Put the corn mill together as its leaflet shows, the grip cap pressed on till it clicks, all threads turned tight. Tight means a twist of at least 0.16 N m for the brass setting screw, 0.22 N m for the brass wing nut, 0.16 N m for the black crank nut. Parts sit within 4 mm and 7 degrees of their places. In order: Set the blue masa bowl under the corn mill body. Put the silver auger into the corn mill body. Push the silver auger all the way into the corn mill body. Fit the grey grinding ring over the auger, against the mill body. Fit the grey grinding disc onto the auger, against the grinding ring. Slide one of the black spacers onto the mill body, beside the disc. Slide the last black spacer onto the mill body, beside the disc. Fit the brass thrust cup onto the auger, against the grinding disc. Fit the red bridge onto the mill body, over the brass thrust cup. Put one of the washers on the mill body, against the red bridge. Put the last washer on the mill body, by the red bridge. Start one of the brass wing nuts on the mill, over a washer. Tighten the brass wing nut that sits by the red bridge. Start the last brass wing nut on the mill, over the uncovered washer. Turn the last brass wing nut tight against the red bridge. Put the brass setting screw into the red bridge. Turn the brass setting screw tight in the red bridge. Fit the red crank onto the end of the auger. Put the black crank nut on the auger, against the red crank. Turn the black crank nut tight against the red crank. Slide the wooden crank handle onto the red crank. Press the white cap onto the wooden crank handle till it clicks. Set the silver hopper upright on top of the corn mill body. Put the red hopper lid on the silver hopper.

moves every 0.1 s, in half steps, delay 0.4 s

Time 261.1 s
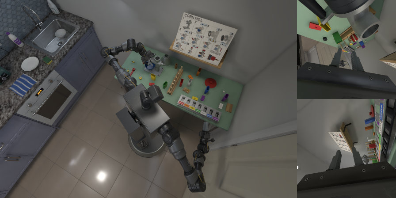C568 R604831322518475595492596527034e565813207 L499816461562570464578448534030e395780471

L585528444500476534500e668446519
L585530445502474532500e666432499
L584536447502474532500e664428481
L585538452505474531500e664424461
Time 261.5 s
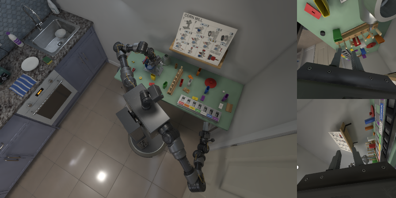C568 R604831322518475595492596527034e565813207 L515820448548582470582469547030e424780484

L586540454507472530500e660432447
L586544456509472530500e657440431
L587546459510472528500e655462418
L588550461512472527500e647482411
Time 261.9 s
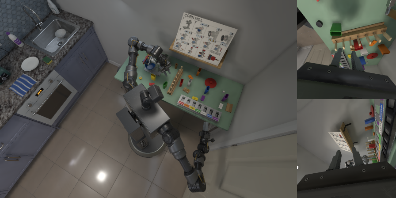C568 R604831322518475595492596527034e565813207 L530825438534591477579485560030e459767484

L588554463515472526500e641490396
L587558465512476521500e626510396
L589562466510482514500
L588570468506490506500
